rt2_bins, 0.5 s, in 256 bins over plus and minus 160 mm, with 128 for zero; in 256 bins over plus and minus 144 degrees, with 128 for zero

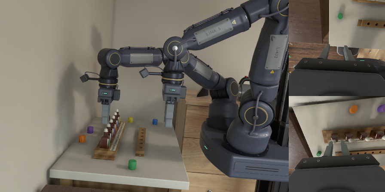R 576 146 122, 1 0 -100, 0 -100 0, 26. L 362 280 172, 0 0 -100, -1 -100 0, 46. Base. Camera 434 1077 383, 1 -99 -17, -100 -2 8

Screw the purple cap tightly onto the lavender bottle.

0 175 31 128 128 125 128 163 128 128 128 128 128 128 148 128 128 128
